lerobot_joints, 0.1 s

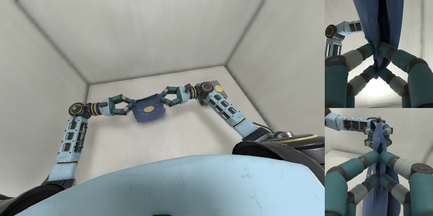R joints 8 37 -22 97 126 -68 -11, 419 -72 1041, 0 100 -2, 98 1 21, 0, tips 20 -7 130, 19 8 131, -19 8 131, -19 -7 131. L joints 3 23 -6 98 -69 80 -5, 417 82 1041, 1 -100 -2, 98 1 21, 0, tips 20 5 131, 19 -11 132, -19 -10 133, -19 5 130. Torso joints 796. Base. Camera 118 -13 1479, 49 -10 -87, -19 -98 0
{"right_j1.pos": 8.4, "right_j2.pos": 36.9, "right_j3.pos": -22.5, "right_j4.pos": 97.3, "right_j5.pos": 126.0, "right_j6.pos": -67.8, "right_j7.pos": -11.2, "right_grip.pos": 0, "right_thumb_x.pos": 19.7, "right_thumb_y.pos": -7.1, "right_thumb_z.pos": 129.9, "right_index_x.pos": 18.6, "right_index_y.pos": 8.5, "right_index_z.pos": 130.9, "right_middle_x.pos": -18.6, "right_middle_y.pos": 8.0, "right_middle_z.pos": 131.1, "right_ring_x.pos": -18.6, "right_ring_y.pos": -6.6, "right_ring_z.pos": 131.4, "left_j1.pos": 2.5, "left_j2.pos": 22.9, "left_j3.pos": -6.4, "left_j4.pos": 98.1, "left_j5.pos": -69.0, "left_j6.pos": 80.4, "left_j7.pos": -4.6, "left_grip.pos": 0, "left_thumb_x.pos": 20.1, "left_thumb_y.pos": 4.8, "left_thumb_z.pos": 130.7, "left_index_x.pos": 18.6, "left_index_y.pos": -11.0, "left_index_z.pos": 132.1, "left_middle_x.pos": -18.6, "left_middle_y.pos": -9.7, "left_middle_z.pos": 132.6, "left_ring_x.pos": -18.6, "left_ring_y.pos": 5.3, "left_ring_z.pos": 130.3, "t1.pos": 795.9, "forward.pos": 0.0, "left.pos": 0.0, "turn_left.pos": 0.0}

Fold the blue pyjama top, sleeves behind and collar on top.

{"right_j1.pos": 1.8, "right_j2.pos": 37.7, "right_j3.pos": -21.7, "right_j4.pos": 99.4, "right_j5.pos": 125.2, "right_j6.pos": -67.5, "right_j7.pos": -19.4, "right_grip.pos": 0, "right_thumb_x.pos": 18.5, "right_thumb_y.pos": 22.5, "right_thumb_z.pos": 108.9, "right_index_x.pos": 18.6, "right_index_y.pos": -34.3, "right_index_z.pos": 94.0, "right_middle_x.pos": -18.6, "right_middle_y.pos": -34.5, "right_middle_z.pos": 93.1, "right_ring_x.pos": -18.6, "right_ring_y.pos": 35.8, "right_ring_z.pos": 92.7, "left_j1.pos": -4.0, "left_j2.pos": 23.1, "left_j3.pos": -5.7, "left_j4.pos": 100.3, "left_j5.pos": -70.2, "left_j6.pos": 80.5, "left_j7.pos": -12.9, "left_grip.pos": 1, "left_thumb_x.pos": 18.6, "left_thumb_y.pos": -27.2, "left_thumb_z.pos": 106.9, "left_index_x.pos": 18.6, "left_index_y.pos": 34.9, "left_index_z.pos": 93.5, "left_middle_x.pos": -18.6, "left_middle_y.pos": 35.2, "left_middle_z.pos": 93.0, "left_ring_x.pos": -18.6, "left_ring_y.pos": -35.4, "left_ring_z.pos": 93.4, "t1.pos": 796.2, "forward.pos": -0.2, "left.pos": 0.1, "turn_left.pos": 0.0}
